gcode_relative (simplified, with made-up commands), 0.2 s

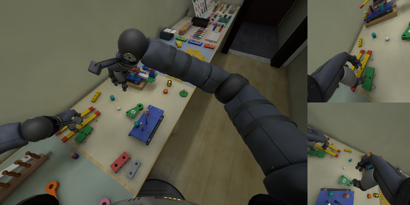R 491 132 273, 0 0 -100, 73 68 0, 33, tips 15 23 124, 24 71 125, 7 71 125, -10 41 66, -21 39 59. L 408 356 93, 4 0 -100, -97 -24 -4, 34, tips 15 -23 125, 24 -71 126, 7 -72 126, -10 -40 66, -22 -39 60. Base. Head 0 52. Camera 126 1 621, 62 0 -78, 0 -100 0

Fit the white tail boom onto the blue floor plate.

T1 G91 G1 X0.0 Y0.0 Z0.0 A0.0 B0.0 C0.0 S33.1
T2 G91 G1 X0.2 Y0.0 Z-0.5 A0.0 B0.0 C0.5 S33.5
M100 (base) 0.0 0.0 5.7
